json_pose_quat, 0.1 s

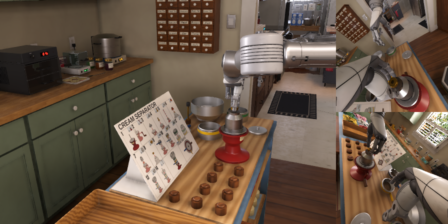R 523 -189 269, 0 0 -100, 77 64 0, 83, tips 10 1 134, 26 100 135, 7 101 136, -11 43 71. L 535 67 244, -1 3 -100, -24 97 3, 31, tips 15 -27 134, 26 -75 135, 7 -75 135, -11 -43 71. Base. Camera 266 1254 679, 41 -84 -35, -90 -43 -2
{"right": {"position": [0.523, -0.189, 0.269], "rotation": [0.000, -0.422, -0.907, -0.001], "gripper": 0.083, "thumb": [0.010, 0.001, 0.134], "index": [0.026, 0.100, 0.135], "middle": [0.007, 0.101, 0.136], "ring": [-0.011, 0.043, 0.071]}, "left": {"position": [0.535, 0.067, 0.244], "rotation": [0.001, 0.119, -0.993, -0.016], "gripper": 0.031, "thumb": [0.015, -0.027, 0.134], "index": [0.026, -0.075, 0.135], "middle": [0.007, -0.075, 0.135], "ring": [-0.011, -0.043, 0.071]}, "base": [0.000, 0.000, 0.000]}

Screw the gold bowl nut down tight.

{"right": {"position": [0.523, -0.188, 0.268], "rotation": [0.000, -0.422, -0.907, 0.000], "thumb": [0.010, 0.000, 0.134]}, "left": {"position": [0.534, 0.066, 0.243], "rotation": [-0.005, 0.337, -0.941, -0.009], "index": [0.026, -0.073, 0.135], "middle": [0.007, -0.074, 0.135]}}
